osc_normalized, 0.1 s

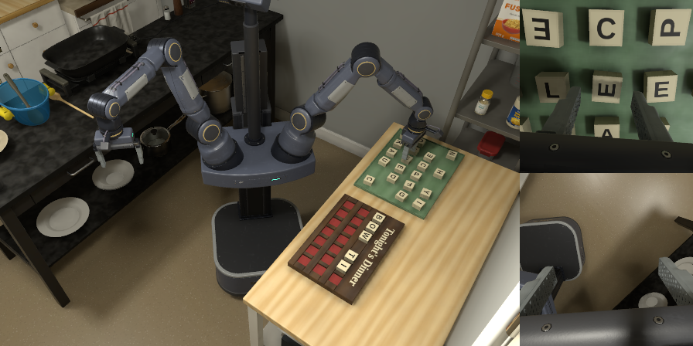R 311 -464 299, 0 0 -100, 0 -100 0, 110. L 164 600 58, 0 0 -100, 65 -76 0, 54. Base. Camera 1422 -132 1338, -69 7 -72, 12 99 -2

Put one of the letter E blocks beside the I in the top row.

[0.000, 0.000, 0.000, 0.000, 0.000, 0.000, -1.00, 0.002, 0.000, -0.030, 0.000, 0.000, 0.000, 0.02, 0.000, 0.000, 0.000]
